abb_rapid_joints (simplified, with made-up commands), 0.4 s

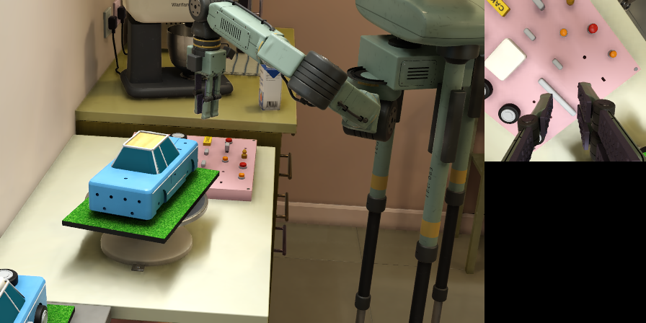R joints -48 115 67 110 -121 -101 -97, 614 -101 1038, 1 1 -100, -46 89 0, 27. Torso joints 612. Base. Camera 1088 1668 1662, -29 -88 -38, -96 29 5
MoveAbsJ [-48.0,115.2,66.9,109.7,-121.4,-101.1,-97.5], v10, fine, tool0;
g_MoveTo 27.5;
Set_torso [612.3];
Set_base [0.0,0.0,0.0];

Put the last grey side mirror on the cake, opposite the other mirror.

MoveAbsJ [-41.0,112.9,66.6,117.7,-121.3,-98.4,-128.6], v300, fine, tool0;
